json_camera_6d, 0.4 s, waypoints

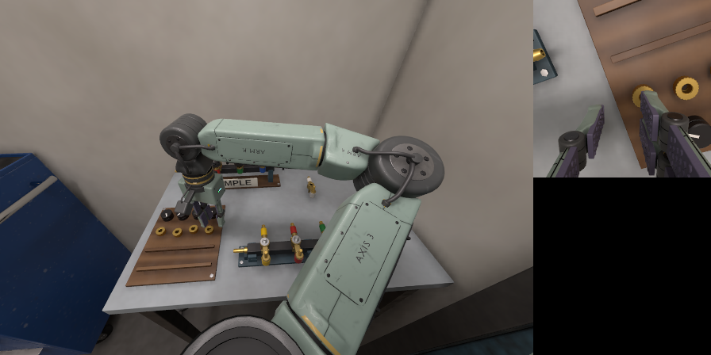R -146 114 488, 1 77 64, -96 -16 21, 32. Base. Camera 467, 0 -77 -64
{"arm": {"position": [-0.146, 0.114, 0.488], "rotation": [-0.262, 0.618, -0.741, -0.965, -0.162, 0.207], "gripper": 0.032}, "base": [0.000, 0.000, 0.000]}

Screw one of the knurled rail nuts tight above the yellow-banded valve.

{"arm": {"position": [-0.170, 0.127, 0.504], "rotation": [-0.189, 0.632, -0.752, -0.982, -0.124, 0.143], "gripper": 0.032}, "base": [0.000, 0.000, 0.000]}
